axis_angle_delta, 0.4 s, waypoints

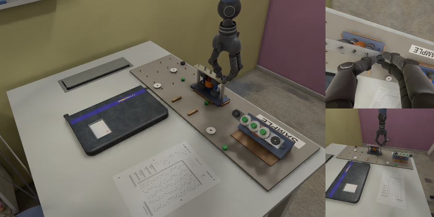R 630 -807 152, -1 -3 -100, -46 -89 3, 13, tips 0 -20 176, 15 16 178, -15 15 178. Base. Camera -230 -836 705, 72 25 -65, 27 -96 -7

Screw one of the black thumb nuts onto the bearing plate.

position: 0.0 0.0 -0.4; rotation: 0.01 0.00 -1.00 5.7; gripper: 0.0; thumb: 0.0 0.9 -0.3; index: 0.0 -0.8 -0.3; middle: 0.0 -0.8 -0.3
base: 0.0 0.0 0.0
